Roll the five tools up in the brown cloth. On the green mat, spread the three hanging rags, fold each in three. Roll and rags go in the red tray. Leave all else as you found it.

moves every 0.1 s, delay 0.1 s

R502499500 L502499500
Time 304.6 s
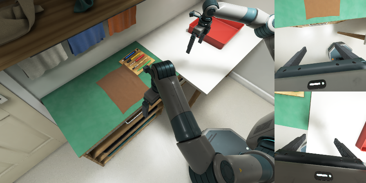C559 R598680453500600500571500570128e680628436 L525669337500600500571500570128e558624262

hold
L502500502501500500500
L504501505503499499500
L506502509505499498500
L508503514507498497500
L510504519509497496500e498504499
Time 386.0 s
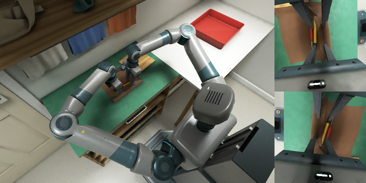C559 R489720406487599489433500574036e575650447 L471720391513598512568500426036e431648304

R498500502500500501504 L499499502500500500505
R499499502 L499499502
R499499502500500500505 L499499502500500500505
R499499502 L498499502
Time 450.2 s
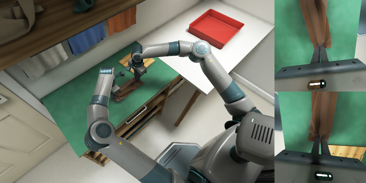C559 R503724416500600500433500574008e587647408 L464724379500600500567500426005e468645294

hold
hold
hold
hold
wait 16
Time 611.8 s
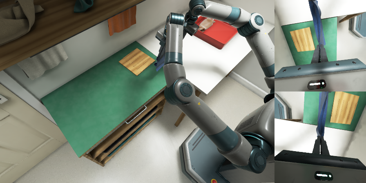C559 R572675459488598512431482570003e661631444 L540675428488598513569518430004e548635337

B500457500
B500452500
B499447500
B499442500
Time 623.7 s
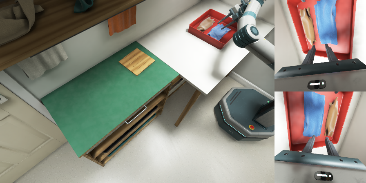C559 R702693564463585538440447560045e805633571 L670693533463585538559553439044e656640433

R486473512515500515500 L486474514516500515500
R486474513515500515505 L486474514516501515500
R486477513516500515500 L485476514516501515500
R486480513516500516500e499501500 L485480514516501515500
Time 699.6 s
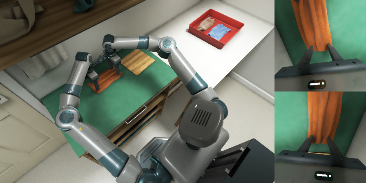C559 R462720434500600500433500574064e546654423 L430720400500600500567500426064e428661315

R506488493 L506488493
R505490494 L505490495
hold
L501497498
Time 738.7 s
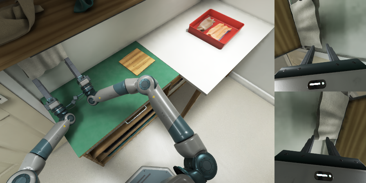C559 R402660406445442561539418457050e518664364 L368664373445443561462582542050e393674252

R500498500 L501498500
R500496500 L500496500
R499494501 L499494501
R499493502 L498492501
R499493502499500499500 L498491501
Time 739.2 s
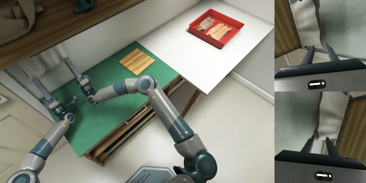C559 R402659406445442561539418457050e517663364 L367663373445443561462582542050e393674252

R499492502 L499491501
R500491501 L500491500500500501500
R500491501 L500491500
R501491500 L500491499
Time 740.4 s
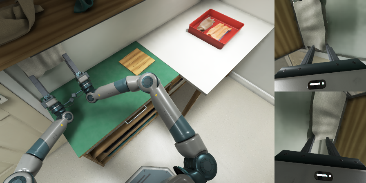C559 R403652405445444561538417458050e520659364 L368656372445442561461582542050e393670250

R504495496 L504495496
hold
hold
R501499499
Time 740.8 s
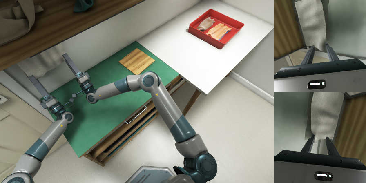C559 R404651404444444561538417458050e521657364 L369655371445442561461582542050e392668250

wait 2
L501500499
L501502499
L500504499
L500506499
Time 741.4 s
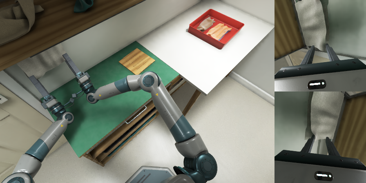C559 R404651404445444561538417458050e521657364 L369656371445442561461582542050e392668250

L500507500
L500508500500500499500
L500507500
L499507500
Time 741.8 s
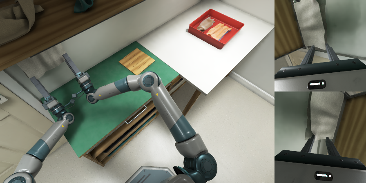C559 R404651404445444561538417458050e521657364 L369658371445443561461582542050e392670250

L497504502
L496501504
L495498505
L496496505
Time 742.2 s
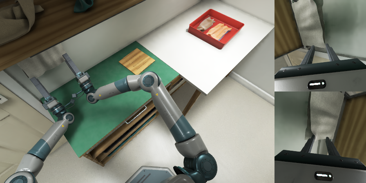C559 R404651404445444561538417458050e521657364 L368660372445443561462582542050e393672251

L497494503
L498492502
L500491500
hold
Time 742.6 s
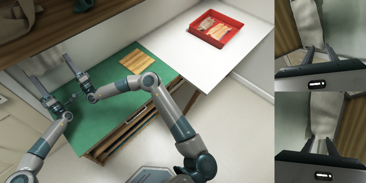C559 R404651404445444561538417458050e521657364 L366658374445443561462582542050e393672252

L501495499
Le502500503
hold
hold
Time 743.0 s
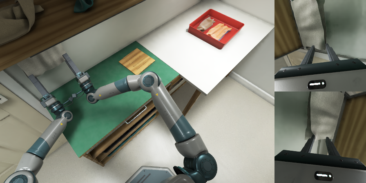C559 R404651404445444561538417458050e521657364 L366657374445443561462582542050e393671252

hold
L501500499
L501502498
L501505498
L501506498
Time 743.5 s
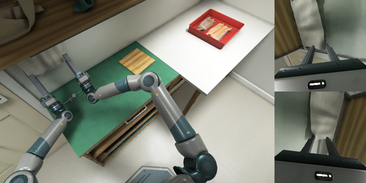C559 R404651404445444561538417458050e521657364 L366658374445443561462582542050e393671252

L501507498
L501507498
L502508498
L502507499501500501500
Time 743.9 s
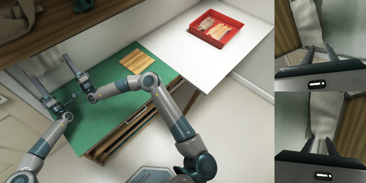C559 R404651404445444561538417458050e521657364 L366660373445443561462582542050e393673252

L502506499e503505505
L501504499
L501502499500500500500
hold
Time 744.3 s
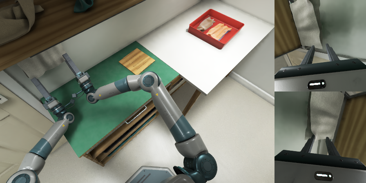C559 R404651404445444561538417458050e521657364 L367663373445442560461582543050e393674252

L501500499
hold
hold
hold
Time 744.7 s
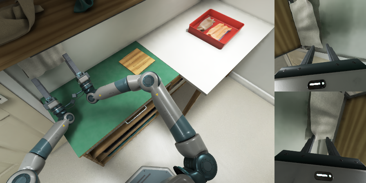C559 R404651404445444561538417458050e521657364 L367663373445442560461582543050e393674252

L500498501
L499497502
L499495505
L498494507
L498493507
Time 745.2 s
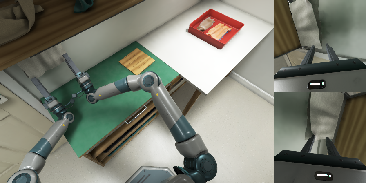C559 R404651404445444561538417458050e521657364 L366663374445442560461582543050e394674253

L498492506
L499490503
L500489501
L500490500
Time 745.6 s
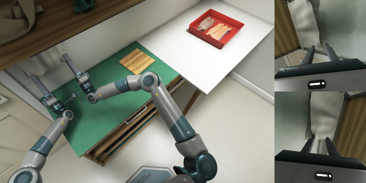C559 R404651404445444561538417458050e521657364 L365661377445442560461582543050e395673255

L500492499
hold
hold
L501498499
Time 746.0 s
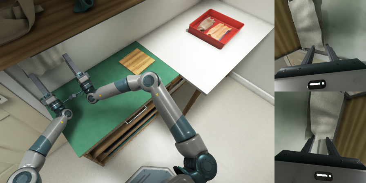C559 R404651404445444561538417458050e521657364 L365658377445442560461582543050e395672254

hold
hold
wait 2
L501498499
hold
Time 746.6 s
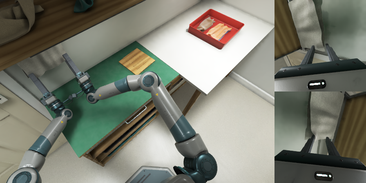C559 R404651404445444561538417458050e521657364 L365658377445442560461582543050e395672254

hold
hold
R500500500501500500492 L500500499500500500492
R499502501501500501484 L500502500500500500484
R499504501 L499503501
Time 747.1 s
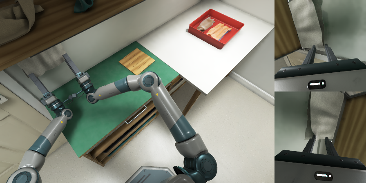C559 R404651404445443561538418458034e521657364 L365658377445442560461582543033e395672254

R499504501500500501492 L499503502499500500492
R499503501 L499503501
R499503502500500500492 L500503501500500500492
R498504502 L499503501
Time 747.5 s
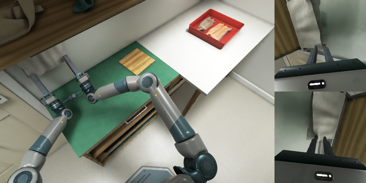C559 R403653405445443561539418458018e520659364 L364659377445443561461582542017e395673255

R498504502501499500482 L499503502500500500491
R499504501 L499503502500500500491
R499504501 L499503501500500500495
R499503502500500500500 L499504501
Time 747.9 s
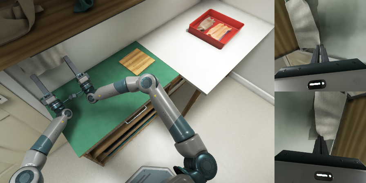C559 R402654406445442560539418457002e519661364 L364661378445443561461582542007e396674255

R499503502 L499503501e504503506
L500502501
hold
hold
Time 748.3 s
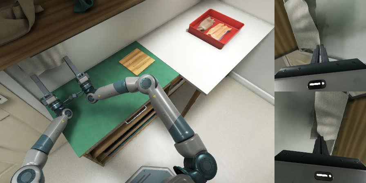C559 R402656407445442560539418457002e518662364 L363662379445443561461582542002e396675256

hold
R500499499
hold
hold
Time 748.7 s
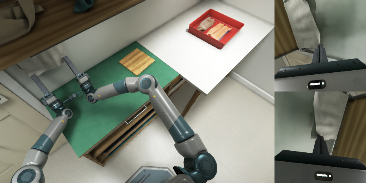C559 R402656407445442560539418457002e518662364 L363662379445443561462582542002e396675257

hold
hold
hold
hold
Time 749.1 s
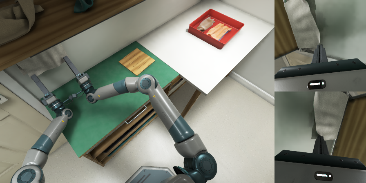C559 R402656407445442560539418457002e518662364 L363662379445443561462582542002e396675257

hold
hold
hold
hold
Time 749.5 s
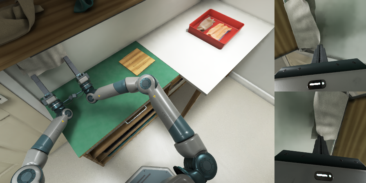C559 R402656407445442560539418457002e518662364 L363662379445443561462582542002e396675257

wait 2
R504498496499500499500 L504496495499500499500
R507497493498500498500 L508493491498500498500
R512494489497500497500e510488503 L513489484497500497500
R515492486496501497500e513484503 L518486480496500497500
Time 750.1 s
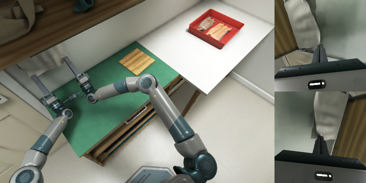C559 R402656406444444561538417458002e519661364 L364662378444444561462583541002e395673255

R516492483496500496500e513483503 L519484477496500497500
R517493483495500496500 L521484477496500496500
R517493484495500496500 L520484477496500496500
R517492483495500496500 L521484477495500496500e494479483
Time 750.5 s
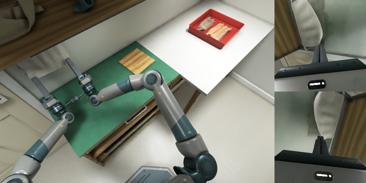C559 R407654401442449564534414462002e525655366 L370657371442450564466586537002e392667248

R517491482495501495500 L521483477495500496500
R518490481495501495500 L521483476495500495500
R520488479494500495500e516479499 L522482475495500495500
R522485476494500495500e519476498 L523481474495500495500
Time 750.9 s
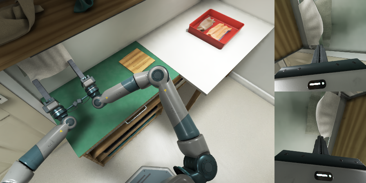C559 R413651395440457567529410468002e531649367 L377652363439457567471590532002e389659241

R524482473494500495500e520474497 L525481473494500495500
R526481473494500494500e521474496 L525481472494499494500
R525481473494500494500e521474495 L525480473494499494500
R525481473494500494500e520475494 L525481473494500494500
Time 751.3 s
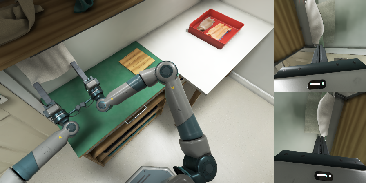C559 R421646387437465569523406474002e539639366 L385646354437465569477594526002e388651234

R525481473494500495500e519475493 L524481473494500494500
R525481472494500495500 L525481473493500495500
R525481472494500494500 L525481472494500495500e506474486
R525483472493500494500 L526483472494500494500
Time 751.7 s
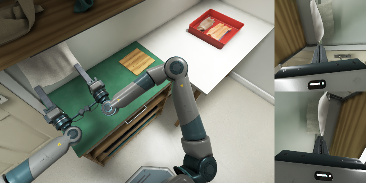C559 R429640377435474571517403481002e546630364 L394640345435475572483597519002e389643228

R526485471493501494500 L526485471494500494500
R527487471493501494500 L527487471493500494500
R527489470493500494500e517478488 L527489470493500494500e509477488
R528490470493500494500e518477487 L528490470493499494500
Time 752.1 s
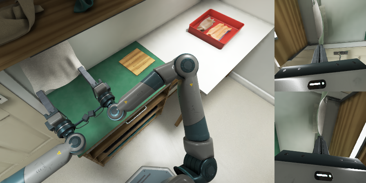C559 R438635368434485573510401489002e553622360 L402635335434485573490599511002e391634223

R528491469493500494500e517478486 L528491469493499494500
R528492469493500493500e516480486 L528491469493499494500
R528492469493500493500e516481486 L528492469493500493500
R527492470493500493500e517481486 L527492470493500493500
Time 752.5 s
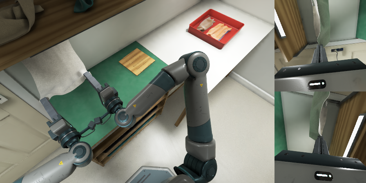C559 R448632357433496574503400497002e560614356 L412632325433496574497600503002e395626219

R524492474492501493500e517482486 L524492474492500492500
R519493480490501491500 L519493481490499491500
R509495493488501489500 L509495494487500489500
R498498506486500488500 L498498507486500488500
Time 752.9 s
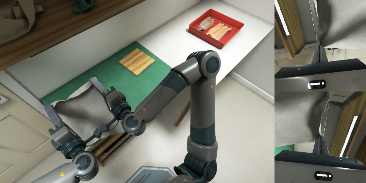C559 R456629348433508574494400506002e566608351 L420629316433509574506600494002e398619215

R487500518488499490500 L488499518489500490500
R480500525492499493500 L481500525493500493500
R476500529496499496500 L476501529496500496500
R475500531498500498500e488510508 L474500530498501498500
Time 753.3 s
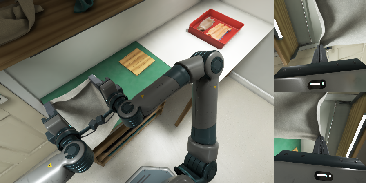C559 R453629353435527571482404520002e567608351 L417629320435527571518596480002e399618216

R474500531498500499500e487510508 L474500530499501499500
R474500531e485510507 L474500530499500499500
R474501531499500499500 L474501530499500499500
R475501531499500499500 L474501531499500499500
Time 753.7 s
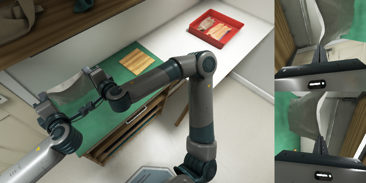C559 R444629364436531571479405523002e563611354 L408629331436531570521595477002e398622220

R475501531499500499500 L474501531499500499500e499509515
R475501530499500499500 L474501531499500499500e500508516
R475502529499500499500 L475501529499500499500e501508516
R476502528499499499500 L476503528499501499500e500510517
